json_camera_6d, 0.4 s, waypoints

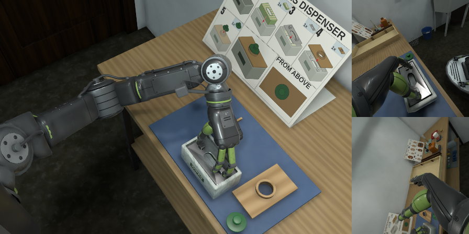R 72 203 480, 60 -64 47, 74 67 -4, 96, tips 15 -12 123, 21 106 124, 4 106 125, -13 107 122, -28 104 102. L 86 97 985, -24 67 70, -48 -71 52, 83, tips 15 3 125, 23 -86 127, 6 -105 125, -10 -42 56, -22 -42 51. Base. Camera 1741, 0 -55 -83
{"right": {"position": [0.072, 0.203, 0.480], "rotation": [0.289, -0.373, -0.882, 0.743, 0.668, -0.039], "gripper": 0.096, "thumb": [0.015, -0.012, 0.123], "index": [0.021, 0.106, 0.124], "middle": [0.004, 0.106, 0.125], "ring": [-0.013, 0.107, 0.122], "little": [-0.028, 0.104, 0.102]}, "left": {"position": [0.086, 0.097, 0.985], "rotation": [-0.847, 0.210, -0.488, -0.476, -0.709, 0.521], "gripper": 0.083, "thumb": [0.015, 0.003, 0.125], "index": [0.023, -0.086, 0.127], "middle": [0.006, -0.105, 0.125], "ring": [-0.010, -0.042, 0.056], "little": [-0.022, -0.042, 0.051]}, "base": [0.000, 0.000, 0.000]}

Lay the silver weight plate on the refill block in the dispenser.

{"right": {"position": [0.072, 0.203, 0.480], "rotation": [0.289, -0.372, -0.882, 0.743, 0.668, -0.038], "gripper": 0.096, "thumb": [0.015, -0.012, 0.123], "index": [0.021, 0.106, 0.124], "middle": [0.004, 0.106, 0.125], "ring": [-0.013, 0.107, 0.122], "little": [-0.028, 0.104, 0.102]}, "left": {"position": [0.086, 0.106, 0.996], "rotation": [-0.847, 0.211, -0.488, -0.476, -0.709, 0.520], "gripper": 0.068, "thumb": [0.015, -0.015, 0.127], "index": [0.023, -0.086, 0.127], "middle": [0.006, -0.087, 0.125], "ring": [-0.011, -0.043, 0.056], "little": [-0.021, -0.042, 0.051]}, "base": [0.000, 0.000, 0.000]}
